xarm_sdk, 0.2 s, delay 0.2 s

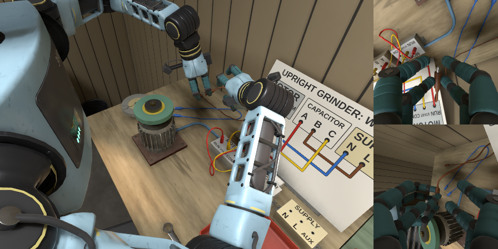R 493 119 1057, 11 86 -50, 30 -51 -81, 60, tips 19 -38 131, 19 38 131, -19 23 132, -19 -22 131. L 445 190 1004, 25 -9 -96, 26 96 -2, 15, tips 19 16 131, 19 -16 131, -19 -8 132, -19 15 134. Base. Camera 216 -342 1453, 22 66 -72, 95 -33 -2
right.set_servo_cartesian([493.2, 118.7, 1057.2, -121.6, -18.1, 3.5])
right.set_gripper_position(456)
right.move_thumb(18.6, -38.2, 131.0)
right.move_index(18.6, 38.0, 131.3)
right.move_middle(-18.6, 22.6, 131.5)
right.move_ring(-18.6, -22.2, 131.3)
left.set_servo_cartesian([445.1, 189.9, 1003.7, -179.0, 15.5, 164.9])
left.set_gripper_position(117)
left.move_thumb(18.5, 15.7, 131.1)
left.move_index(18.6, -15.9, 131.0)
left.move_middle(-18.6, -7.9, 131.7)
left.move_ring(-18.6, 15.0, 134.3)
base.move(0.0, 0.0, 0.0)

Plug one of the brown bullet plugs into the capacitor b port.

right.set_servo_cartesian([494.2, 155.0, 1050.5, -124.1, -22.0, 9.9])
right.move_thumb(18.6, -38.9, 131.8)
right.move_index(18.6, 38.4, 131.3)
right.move_middle(-18.6, 22.7, 131.5)
left.set_servo_cartesian([446.6, 188.0, 1018.9, -181.6, 17.3, 158.2])
left.set_gripper_position(120)
left.move_thumb(18.5, 15.5, 131.1)
left.move_index(18.6, -15.4, 131.2)
left.move_middle(-18.6, 2.2, 127.5)
left.move_ring(-18.6, 3.9, 130.7)
base.move(-0.1, -0.2, 0.0)
